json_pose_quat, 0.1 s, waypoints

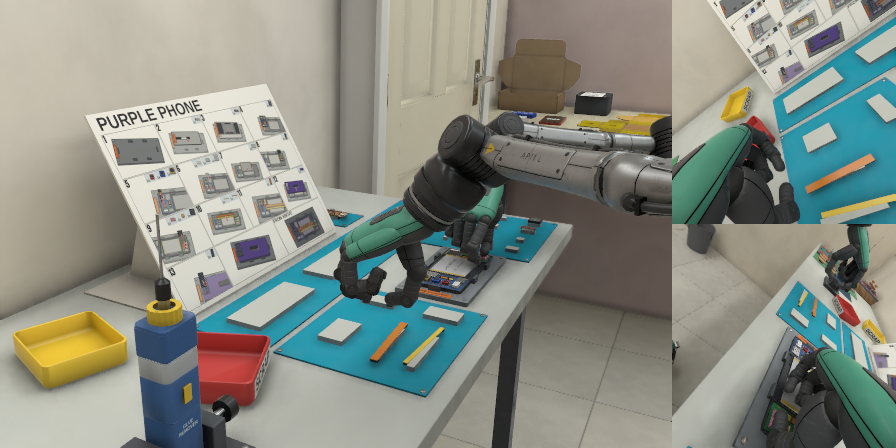R 513 -58 864, 2 5 -100, -1 100 4, 11, tips 17 28 107, 17 66 108, 7 43 74, -10 40 66, -22 39 59. L 522 298 925, 0 0 -100, -99 -15 0, 6, tips 18 -32 106, 18 -62 108, 7 -44 74, -10 -40 66, -21 -39 60. Base. Camera 217 945 1263, 46 -83 -31, -87 -49 1
{"right": {"position": [0.513, -0.058, 0.864], "rotation": [0.009, -0.003, 1.000, 0.023], "gripper": 0.011, "thumb": [0.017, 0.028, 0.107], "index": [0.017, 0.066, 0.108], "middle": [0.007, 0.043, 0.074], "ring": [-0.010, 0.040, 0.066], "little": [-0.022, 0.039, 0.059]}, "left": {"position": [0.522, 0.298, 0.925], "rotation": [0.001, 0.758, -0.652, 0.001], "gripper": 0.006, "thumb": [0.018, -0.032, 0.106], "index": [0.018, -0.062, 0.108], "middle": [0.007, -0.044, 0.074], "ring": [-0.010, -0.040, 0.066], "little": [-0.021, -0.039, 0.060]}, "base": [0.000, 0.000, 0.000]}

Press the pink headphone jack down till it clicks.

{"right": {"position": [0.513, -0.063, 0.876], "rotation": [0.008, -0.003, 1.000, 0.022], "gripper": 0.014, "thumb": [0.017, 0.025, 0.110], "index": [0.017, 0.067, 0.108], "middle": [0.006, 0.043, 0.074], "ring": [-0.010, 0.040, 0.065], "little": [-0.021, 0.039, 0.058]}, "left": {"position": [0.522, 0.297, 0.926], "thumb": [0.018, -0.032, 0.107], "middle": [0.007, -0.043, 0.073], "ring": [-0.010, -0.041, 0.066]}}
